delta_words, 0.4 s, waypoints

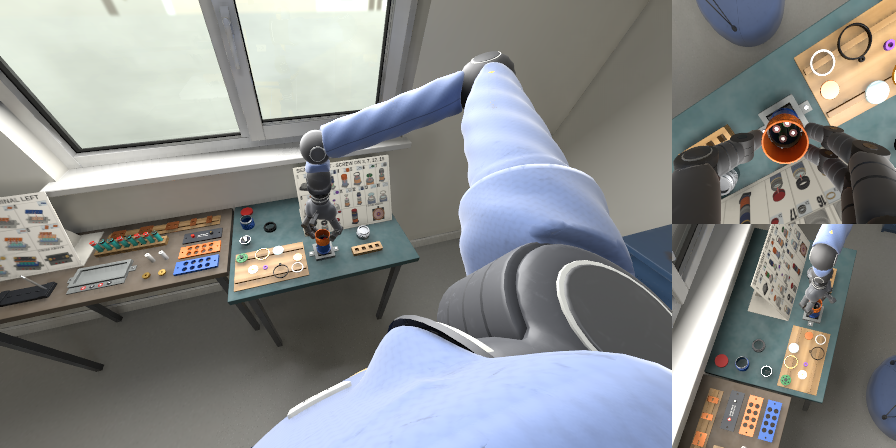R -52 655 568, 0 100 1, -94 0 35, 49, tips 0 -37 177, 15 35 178, -15 35 178. Head -35 46. Camera 767, 0 72 69, 100 0 0

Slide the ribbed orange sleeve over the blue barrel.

R left 1 down 7 away 1 close 15t500509498i500493498m500493499 E501500
